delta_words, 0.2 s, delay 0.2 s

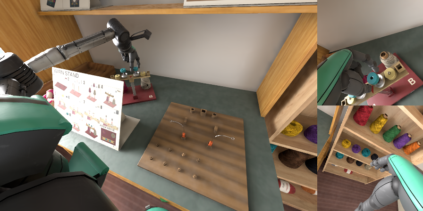R 483 74 -64, 0 100 0, 61 0 79, 96, tips 15 -12 123, 21 106 124, 4 106 125, -13 107 122, -28 104 102. L -141 294 617, 1 100 1, 9 1 -100, 6, tips -2 -33 124, 32 -62 125, 7 -45 70, -10 -42 61, -22 -41 56. Base. Head 37 38. Camera 510, -4 68 73, 100 6 0

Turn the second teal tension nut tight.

R right 0t500500500i500500500r500500500 L right 0 open 12t519508499i482493500m500500500l501500499 B500500500
